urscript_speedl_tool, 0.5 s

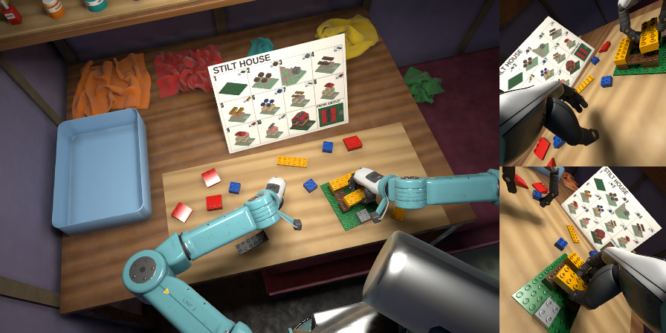R 253 991 419, 0 100 0, -48 0 88, 25, tips 15 25 124, 24 65 126, 5 65 125. L 14 985 396, 1 100 0, -21 0 -98, 47, tips 15 -15 124, 23 -77 125, 6 -78 125. Base. Camera 1851, -6 89 46, 100 7 0

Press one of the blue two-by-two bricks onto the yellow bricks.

speedl(in_tool([0.011, -0.002, 0.016, 0.00, 0.00, 0.10]), a=5) # right
rq_move(227) # right
set_thumb([0.000, 0.000, 0.000]) # right
set_index([-0.002, -0.002, -0.001]) # right
set_middle([0.000, 0.000, 0.000]) # right
speedl(in_tool([-0.178, 0.117, 0.006, 0.00, -0.01, 0.57]), a=5) # left
rq_move(129) # left
set_thumb([0.000, 0.000, 0.000]) # left
set_index([0.000, 0.000, 0.000]) # left
set_middle([0.000, 0.000, 0.000]) # left
set_base([0.000, 0.000, 0.000])
